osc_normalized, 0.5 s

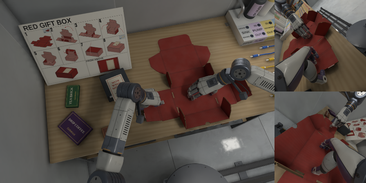R 511 -36 16, 1 1 -100, -2 100 1, 81, tips 16 -3 124, 20 91 125, 4 95 125, -13 95 121, -28 95 107. L 509 222 28, 1 12 -99, -1 99 12, 30, tips 17 -16 108, 16 -77 107, 6 -44 74, -10 -40 66, -21 -39 59. Base. Camera 251 338 921, 36 -9 -93, -23 -97 0

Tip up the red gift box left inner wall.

[0.000, 0.000, 0.000, 0.000, 0.000, 0.000, -0.64, 0.000, 0.000, 0.000, 0.000, 0.000, 0.000, 0.000, 0.000, 0.000, 0.000, 0.000, 0.000, 0.000, 0.000, 0.000, 0.004, -0.175, 0.148, -0.058, -0.002, 0.003, 0.72, -0.006, -0.003, -0.007, 0.000, 0.000, 0.000, 0.000, 0.000, 0.000, 0.000, 0.000, 0.000, 0.000, 0.000, 0.000, 0.000, 0.000, 0.000]
